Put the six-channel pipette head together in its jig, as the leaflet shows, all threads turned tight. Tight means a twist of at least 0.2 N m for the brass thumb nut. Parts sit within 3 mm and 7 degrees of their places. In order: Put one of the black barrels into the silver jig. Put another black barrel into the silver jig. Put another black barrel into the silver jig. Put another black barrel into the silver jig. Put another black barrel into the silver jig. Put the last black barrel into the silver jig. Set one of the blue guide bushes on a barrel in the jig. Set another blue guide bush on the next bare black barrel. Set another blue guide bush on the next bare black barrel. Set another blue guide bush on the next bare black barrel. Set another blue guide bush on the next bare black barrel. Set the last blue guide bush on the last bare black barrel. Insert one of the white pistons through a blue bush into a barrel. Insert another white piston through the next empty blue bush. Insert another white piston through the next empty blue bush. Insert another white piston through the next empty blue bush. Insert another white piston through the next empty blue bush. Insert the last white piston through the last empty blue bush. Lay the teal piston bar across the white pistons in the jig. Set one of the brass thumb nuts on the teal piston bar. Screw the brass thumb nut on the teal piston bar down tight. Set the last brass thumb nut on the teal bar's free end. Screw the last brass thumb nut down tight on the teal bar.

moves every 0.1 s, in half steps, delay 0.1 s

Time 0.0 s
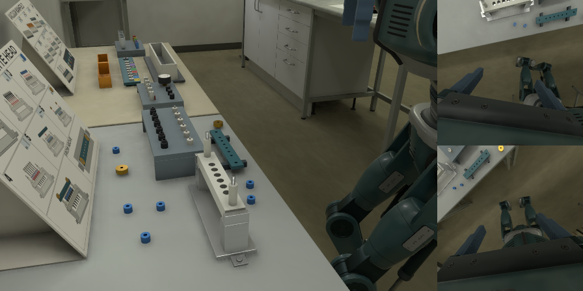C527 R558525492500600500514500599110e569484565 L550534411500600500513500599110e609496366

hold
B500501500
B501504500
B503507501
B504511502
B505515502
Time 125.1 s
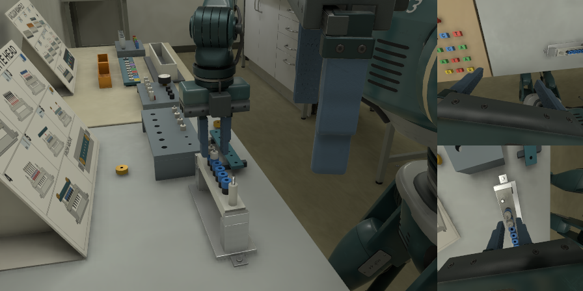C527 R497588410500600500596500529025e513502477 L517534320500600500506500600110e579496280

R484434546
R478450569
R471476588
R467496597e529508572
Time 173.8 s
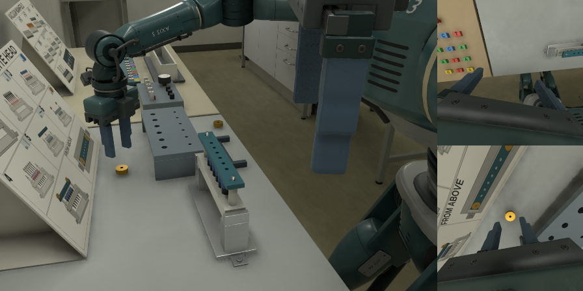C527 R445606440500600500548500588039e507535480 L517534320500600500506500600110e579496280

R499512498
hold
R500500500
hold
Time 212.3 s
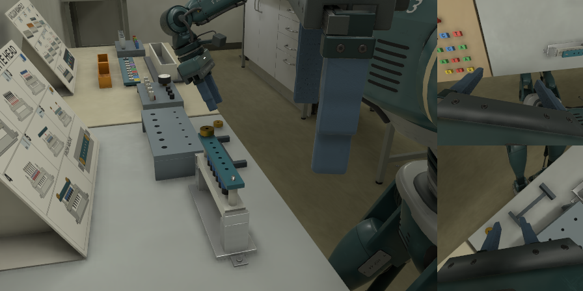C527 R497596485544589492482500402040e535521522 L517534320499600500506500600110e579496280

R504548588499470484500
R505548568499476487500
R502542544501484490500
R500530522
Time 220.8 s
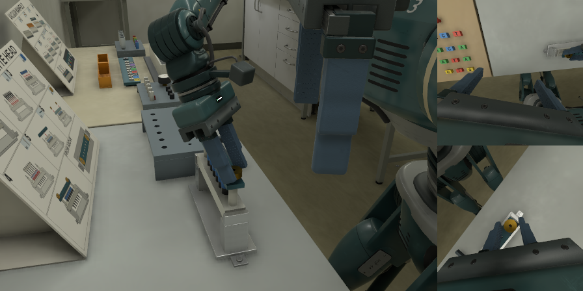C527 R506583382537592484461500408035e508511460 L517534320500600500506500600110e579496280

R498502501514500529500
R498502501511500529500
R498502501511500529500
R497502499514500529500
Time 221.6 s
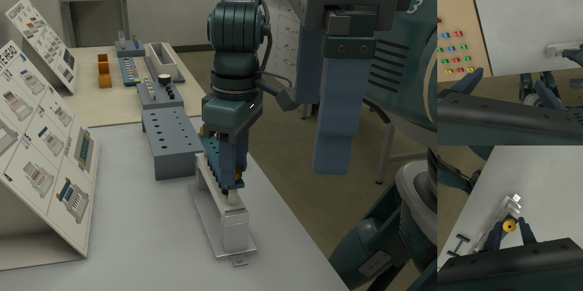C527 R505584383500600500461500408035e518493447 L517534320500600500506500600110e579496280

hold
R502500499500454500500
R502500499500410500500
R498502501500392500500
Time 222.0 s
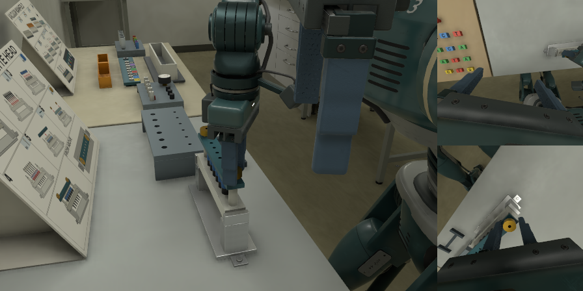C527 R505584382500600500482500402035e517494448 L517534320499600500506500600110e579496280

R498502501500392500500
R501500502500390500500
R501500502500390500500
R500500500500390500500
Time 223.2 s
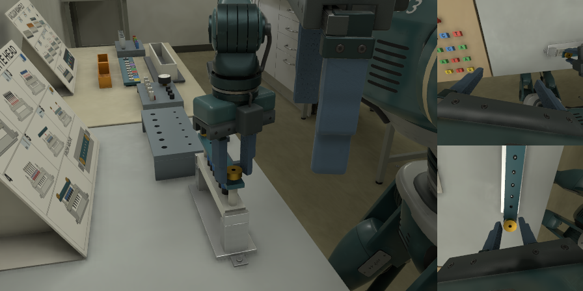C527 R505584383500600500577500564035e508512456 L517534320500600500506500600110e579496280

R500500500500392500500
R502500499500390500500
R502500499500390500500
R500500500500390500500
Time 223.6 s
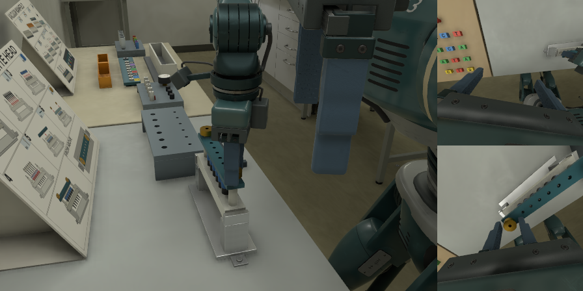C527 R505584383500600500507500600035e507516457 L517534320500600500506500600110e579496280

R500500500500390500500
R500502500500390500500e498510501
R500500500500390500500
R500500500500392500500
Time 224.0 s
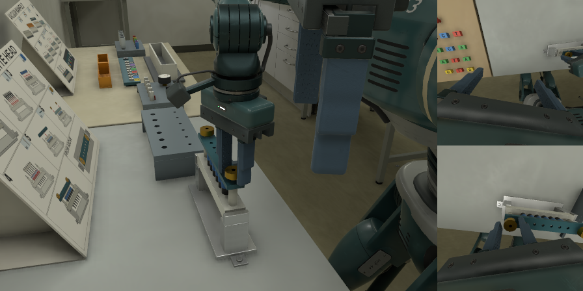C527 R505584383500600500432500573035e506519457 L517534320499600500506500600110e579496280

R500500500500398500500
R498500501502434499500
hold
hold
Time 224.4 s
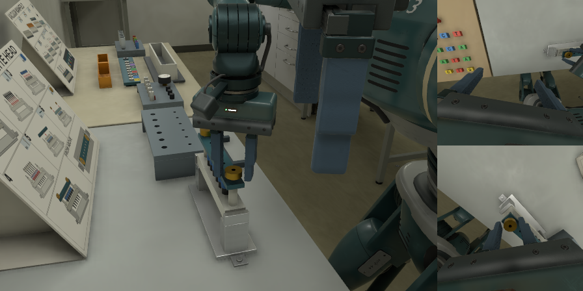C527 R505584383500600500403500523035e506522458 L517534320500600500506500600110e579496280

hold
R500500500500500500464
hold
hold
hold
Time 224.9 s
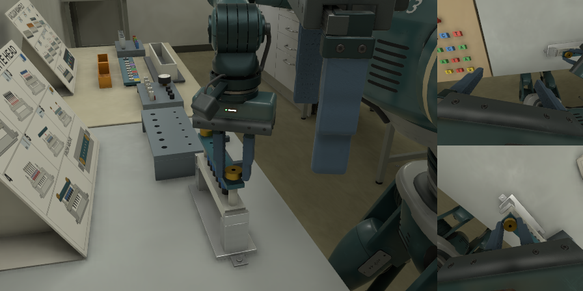C527 R505584383500600500403500523026e506522457 L517534320500600500506500600110e579496280

hold
hold
R502500499500524500500
R502500499500566500500
R502500499500596500500
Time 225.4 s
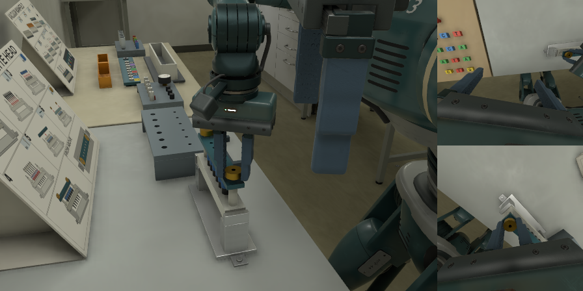C527 R505584383500600500404500529026e506522457 L517534320500600500506500600110e579496280

R500500500500606500500e503484501
R500500500500608500500
R500500500501608502500
R500500500501608502500
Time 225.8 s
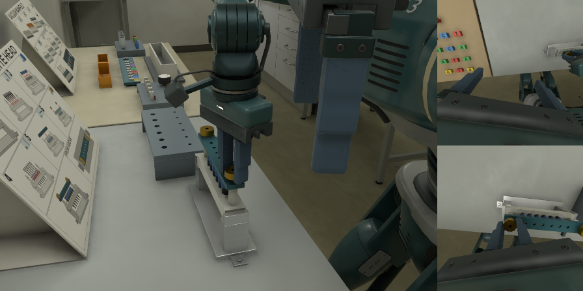C527 R505584383500600500450500586026e506519457 L517534320500600500506500600110e579496280

R500500500500608500500
R500500500500610500500e505478497
R500500500500608500500
R500500500500608500500
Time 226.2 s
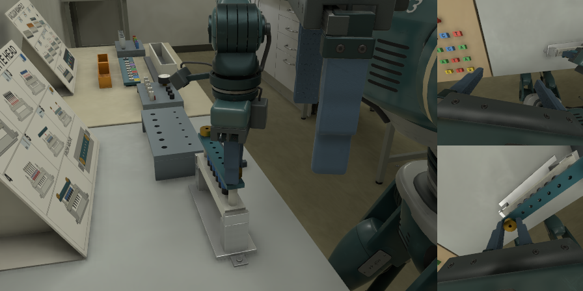C527 R505584383500600500527500596026e507515457 L517534320500600500506500600110e579496280

R500500500500606500500
R500500500500608500500
R500500500500608500500
R500500500500608500500e511472491
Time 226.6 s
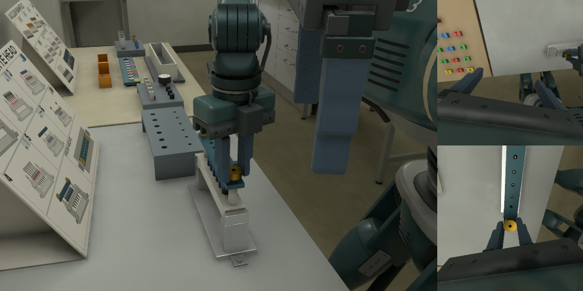C527 R505584383500600500588500547026e508511456 L517534320500600500506500600110e579496280

R500500500500608500500
R500500500502608499500
R500500500502608499500
R502500499500608500500
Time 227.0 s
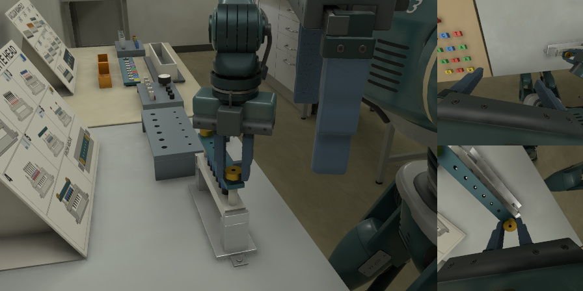C527 R505584383500600500595500470026e510506454 L517534320500600500506500600110e579496280

R502500499500606500500
R502500499500608500500
R502500499500608500500e518468484
R502500499500608500500
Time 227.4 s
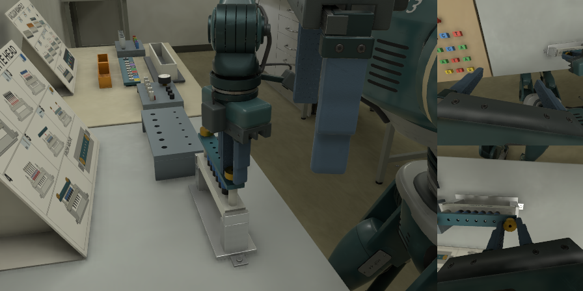C527 R505584383500600500545500410026e512501452 L517534320500600500506500600110e579496280

R502498499500608500500
R501498497500608500500
R501498497500608500500
R501498497500608500500
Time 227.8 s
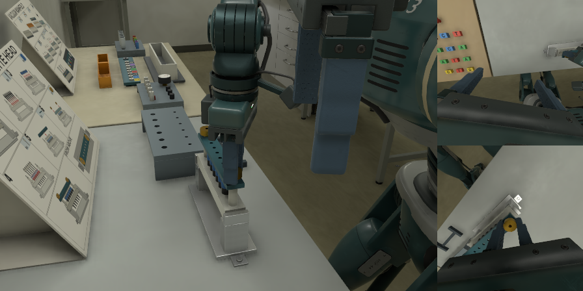C527 R505584383500600500467500406026e517494448 L517534320500600500506500600110e579496280

R501498497500606500500
R501498497500608500500
R501498497500608500500
R501498497498584501500
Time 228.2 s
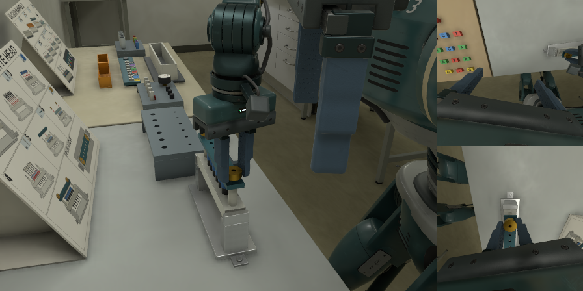C527 R505584383500600500409500458026e522488443 L517534320500600500506500600110e579496280

R501498497498540501500
hold
hold
R500498496500500500510
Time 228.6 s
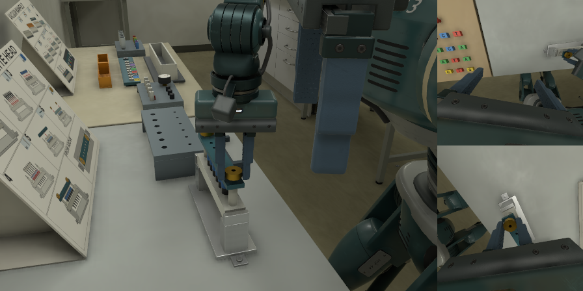C527 R505585383500600500400500496026e525486441 L517534320500600500506500600110e579496280

R501498497500500500508
R501498497
hold
R500500500500492500500
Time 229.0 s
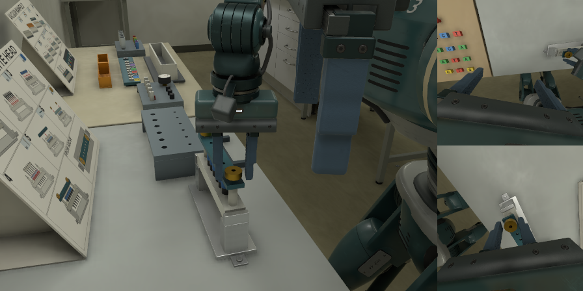C527 R505584383500600500400500496034e525486440 L517534320500600500506500600110e579496280

R500500500500454500500
R500500500500416500500
R498500501500398500500
R499502503500394500500
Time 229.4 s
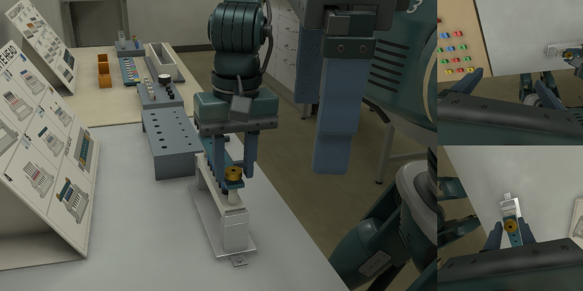C527 R505584382500600500406500465034e523488443 L517534320500600500506500600110e579496280

R500500500500394500500
R500500500500396500500
R500500500500396500500
R500500500500394500500
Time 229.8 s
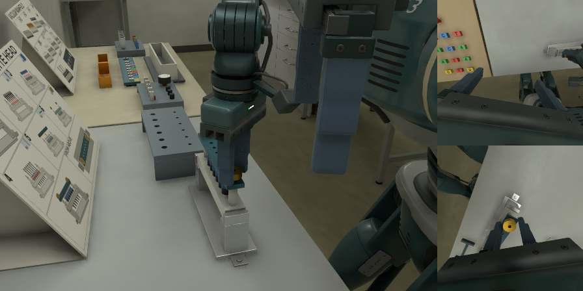C527 R505584383500600500459500409034e517494448 L517534320499600500506500600110e579496280

R500500500500394500500
R500502500500396500500
R501502502500394500500
R501500502500392500500e489520509
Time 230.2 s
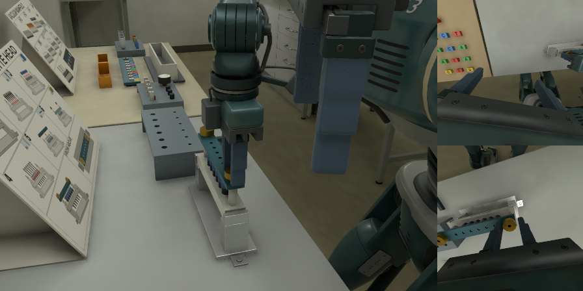C527 R505584382500600500535500406034e513501452 L517534320499600500506500600110e579496280

R500500500500394500500
R500500500500396500500
R498500501500396500500
R500500500500394500500
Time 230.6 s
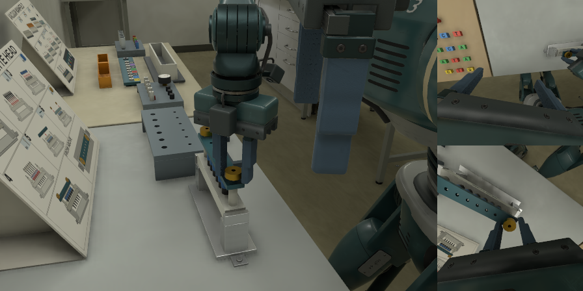C527 R505584383500600500591500459034e510506454 L517534320500600500506500600110e579496280

R502500499500394500500
R500500500500394500500
R500500500500394500500e494516506
R500500500500392500500
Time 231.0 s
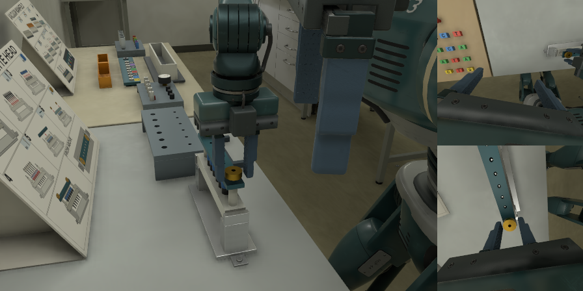C527 R505584382500600500593500536034e508511456 L517534320500600500506500600110e579496280

R500500500500394500500
R500502500500394500500
R500500500500394500500
R500500500500394500500
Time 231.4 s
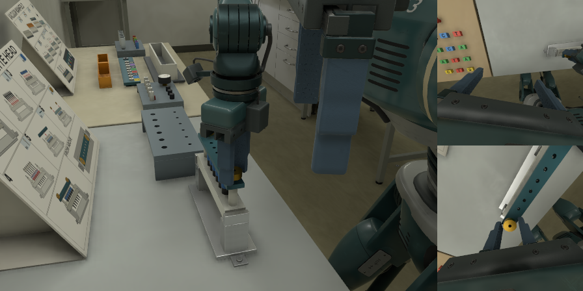C527 R505584383500600500540500592034e507515457 L517534320500600500506500600110e579496280

R500500500500394500500e498508501
R500500500502394499500
R500500500502394499500
R500500500500394500500
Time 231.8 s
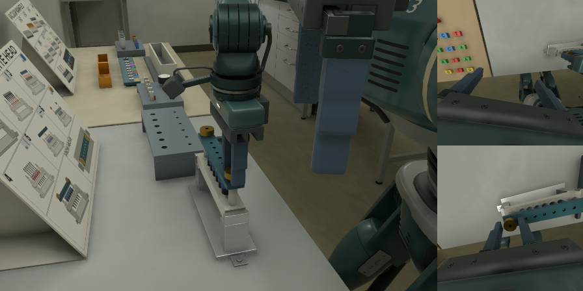C527 R505584383500600500464500593034e506518457 L517534320499600500506500600110e579496280

R500500500500394500500
R501500502500402500500
R500500500500438500500
R500500500500478500500
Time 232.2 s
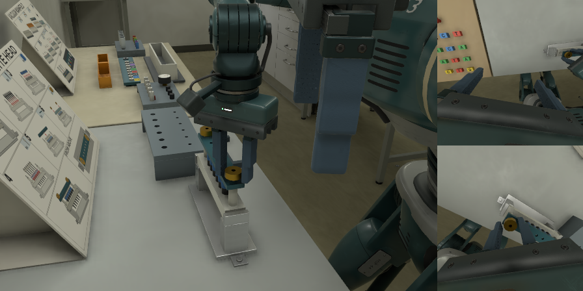C527 R505584383500600500409500542034e506521458 L517534320500600500506500600110e579496280

hold
hold
R500500500500500500466
hold
hold
